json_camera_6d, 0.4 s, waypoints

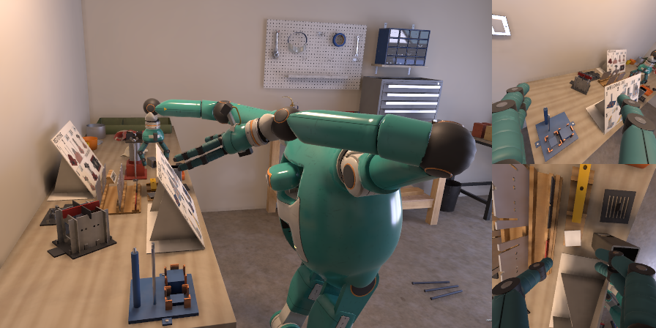R -394 -10 1675, -4 95 29, 89 -11 45, 63, tips 0 -41 145, 12 39 146, -12 39 146. L -115 -33 923, -87 22 44, 34 -39 85, 126, tips 0 75 145, 12 -74 147, -12 -74 147. Base. Camera 1463, 4 -96 -29
{"right": {"position": [-0.394, -0.010, 1.675], "rotation": [-0.461, -0.278, 0.843, 0.887, -0.106, 0.450], "gripper": 0.063, "thumb": [0.000, -0.041, 0.145], "index": [0.012, 0.039, 0.146], "middle": [-0.012, 0.039, 0.146]}, "left": {"position": [-0.115, -0.033, 0.923], "rotation": [-0.363, -0.893, -0.267, 0.338, -0.393, 0.855], "gripper": 0.126, "thumb": [0.000, 0.075, 0.145], "index": [0.012, -0.074, 0.147], "middle": [-0.012, -0.074, 0.147]}, "base": [0.000, 0.000, 0.000]}

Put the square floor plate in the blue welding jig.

{"right": {"position": [-0.402, 0.110, 1.712], "rotation": [-0.469, -0.277, 0.839, 0.883, -0.109, 0.457], "gripper": 0.064, "thumb": [0.000, -0.041, 0.145], "index": [0.012, 0.040, 0.146], "middle": [-0.012, 0.040, 0.146]}, "left": {"position": [-0.116, -0.032, 0.923], "rotation": [-0.363, -0.893, -0.267, 0.338, -0.393, 0.855], "gripper": 0.126, "thumb": [0.000, 0.075, 0.145], "index": [0.012, -0.074, 0.147], "middle": [-0.012, -0.074, 0.147]}, "base": [0.000, 0.000, 0.000]}
